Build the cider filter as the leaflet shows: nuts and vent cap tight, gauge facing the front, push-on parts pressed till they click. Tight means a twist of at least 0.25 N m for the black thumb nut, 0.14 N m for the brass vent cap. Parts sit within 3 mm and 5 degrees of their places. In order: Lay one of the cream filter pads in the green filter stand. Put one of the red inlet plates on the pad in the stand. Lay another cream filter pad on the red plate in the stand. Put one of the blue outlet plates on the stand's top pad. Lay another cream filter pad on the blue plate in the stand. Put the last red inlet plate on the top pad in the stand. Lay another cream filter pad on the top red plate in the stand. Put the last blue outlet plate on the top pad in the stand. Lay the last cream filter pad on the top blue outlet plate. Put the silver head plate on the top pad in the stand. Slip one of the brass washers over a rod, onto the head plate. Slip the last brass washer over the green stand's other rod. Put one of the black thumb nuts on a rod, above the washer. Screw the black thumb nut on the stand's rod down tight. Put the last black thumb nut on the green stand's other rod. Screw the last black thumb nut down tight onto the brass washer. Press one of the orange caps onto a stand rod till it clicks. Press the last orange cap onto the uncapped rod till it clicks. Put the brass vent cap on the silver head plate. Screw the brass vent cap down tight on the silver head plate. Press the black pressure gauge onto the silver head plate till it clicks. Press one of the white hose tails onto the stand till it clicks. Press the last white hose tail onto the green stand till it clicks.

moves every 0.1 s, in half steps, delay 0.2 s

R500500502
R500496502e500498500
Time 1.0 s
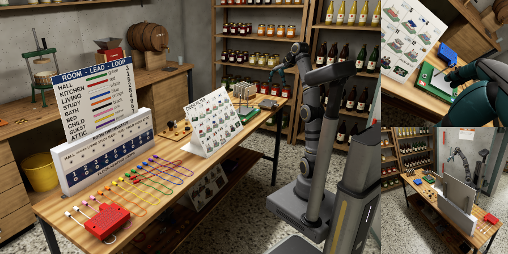C525 R617612622500600500442500582080t513490603i518589604m503589605e643630561

R500490502e500490500
R500478502e500478500
R500466502e500466500
R500454502e500456506
R500442502e494460528
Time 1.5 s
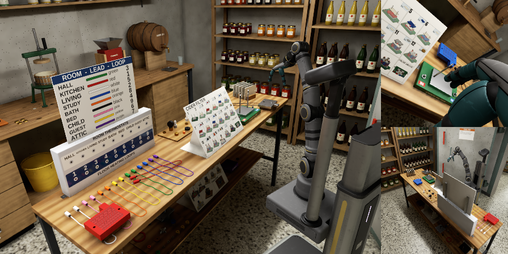C525 R617610622500600500442500582080t513490603i518589604m503589605e643628561

R500434502e487470556
R500436502e490464546
R500442502e494454522
R500446500e500446502
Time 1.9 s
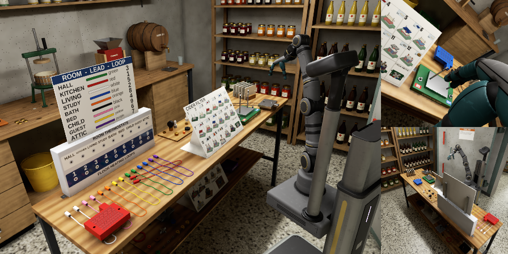C525 R617600622500600500442500582080t513490603i518589604m503589605e642621568

R500446500e500448502
R500444502e500448504
R500444502e500446502
R500442502e500446502
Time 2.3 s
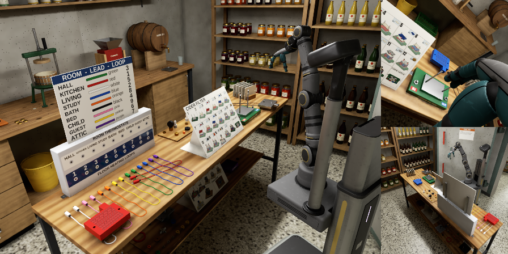C525 R617591622500600500442500581080t513490603i518589604m503589605e642612568

R500442502e500444500
R500442502e500442498
R500442502e500442496
R500442502e500444500
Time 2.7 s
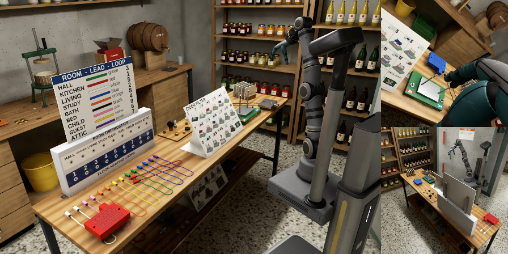C525 R617581622500600500442500582080t513490603i518589604m503589605e642603569

R500444502e500442496
R500444502e500446500
R500444502e500444498
R500444502e502444498
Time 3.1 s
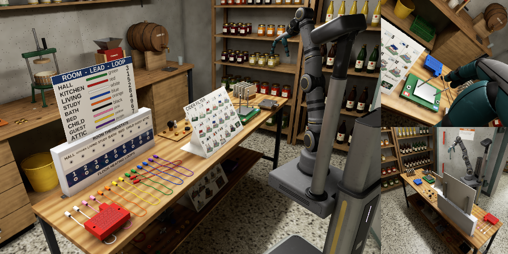C525 R617571622500600500442500582080t513490603i518589604m503589605e642593568

R500444502e502444496
R500446502e502440490
R500452502e508430462
R500462502e511430446
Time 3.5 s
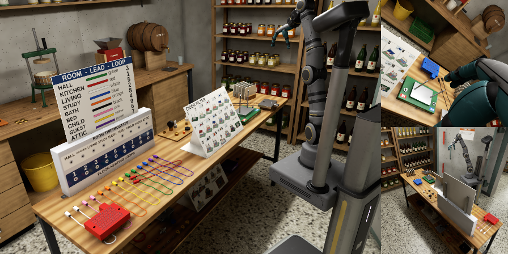C525 R617562622500600500442500582080t513490603i518589604m503589605e642583568

R500474500e510448456
R502486500e504474480
hold
R500498502
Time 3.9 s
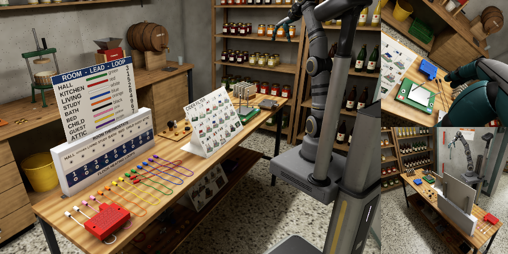C525 R617556622500600500442500582080t513490603i518589604m503589605e644574561

hold
hold
hold
hold
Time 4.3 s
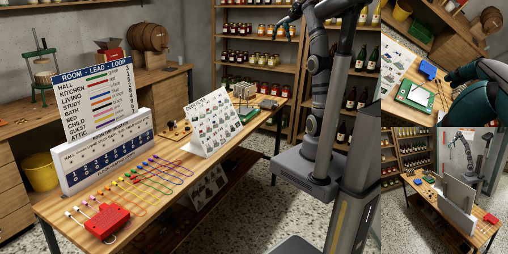C525 R617555622500600500442500582080t513490603i518589604m503589605e643574561

Rt500497499i500504498m500502499
Rt500490495i500512494m500508496
Rt499484490i500518488m500515491
Rt498483488i500519487m500514490
Rt500488490m500514489
Ri500506494
